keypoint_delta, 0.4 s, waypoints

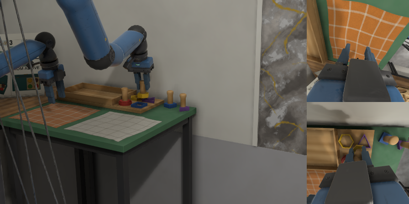R -51 476 1943, 9 97 24, 94 0 -35, 25. L -383 487 1833, 9 98 15, -53 17 -83, 47. Base. Camera 1360, -1 27 96, 100 2 0

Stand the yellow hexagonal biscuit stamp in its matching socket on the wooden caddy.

R476500549505500495483500511 L500500500 B500500500
